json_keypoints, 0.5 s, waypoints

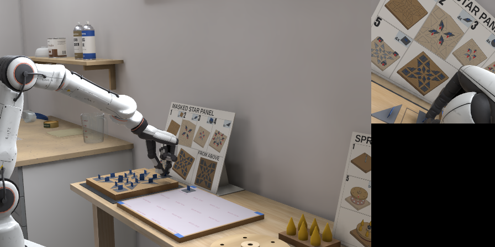R 694 -104 72, 10 -4 -99, 89 -44 11, 0, tips 21 58 176, 23 75 178, 9 63 90, -14 60 80, -31 59 72. Base. Camera -714 -1311 563, 78 61 -17, 61 -79 -3
{"arm": {"points": [682.1, -98.8, 190.9, 684.7, -99.8, 70.5, 702.6, -108.6, 72.6], "thumb": [21.5, 57.9, 175.8], "index": [23.4, 75.5, 177.5], "middle": [8.8, 63.5, 89.9], "ring": [-14.4, 59.7, 79.9], "little": [-31.1, 59.5, 72.2]}, "base": [0.0, 0.0, 0.000]}

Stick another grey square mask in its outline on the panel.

{"arm": {"points": [696.4, -80.8, 186.6, 700.2, -80.9, 66.3, 718.0, -89.7, 68.5], "thumb": [22.3, 64.4, 173.7], "index": [24.3, 68.8, 175.2], "middle": [8.8, 63.9, 89.2], "ring": [-14.6, 60.9, 79.4], "little": [-30.3, 59.1, 72.4]}}
